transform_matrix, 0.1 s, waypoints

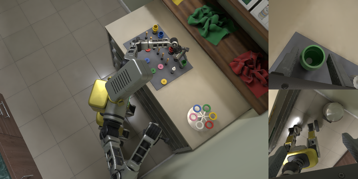R 280 -189 473, 0 0 -100, 0 -100 0, 110. L 441 507 94, 58 -27 -77, -43 -90 0, 56. Base. Camera 218 -345 1666, -7 32 -95, 97 24 1
right matrix: 1.000 0.000 0.000 0.280 0.000 -1.000 0.000 -0.189 0.000 0.000 -1.000 0.473; gripper: 0.110
left matrix: 0.693 -0.431 0.578 0.441 -0.332 -0.902 -0.275 0.507 0.640 -0.002 -0.768 0.094; gripper: 0.056
base: 0.000 0.000 0.000

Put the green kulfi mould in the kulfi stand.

right matrix: 1.000 0.000 0.000 0.280 0.000 -1.000 0.000 -0.190 0.000 0.000 -1.000 0.473
left matrix: 0.693 -0.430 0.578 0.440 -0.332 -0.903 -0.274 0.507 0.640 -0.002 -0.769 0.095; gripper: 0.026
